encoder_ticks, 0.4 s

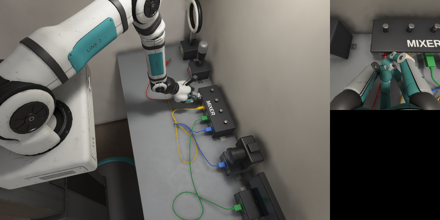R joints -39 79 97 41 -43 141, 567 270 53, 72 1 -69, -56 -59 -58, 16, tips 0 17 124, 20 -7 148, 6 -9 141, 13 -17 91, -14 7 148. Torso joints 956. Base. Camera 291 -268 936, 11 49 -87, 97 -23 0
1604,2951,3148,2513,1560,3650,16,0,17,124,20,-7,148,6,-9,141,13,-17,91,-14,7,148,956,0,0,2048

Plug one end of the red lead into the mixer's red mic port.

1613,2953,3135,2514,1556,3643,14,0,19,121,18,-5,147,4,4,145,13,-17,93,7,-5,139,956,0,0,2048
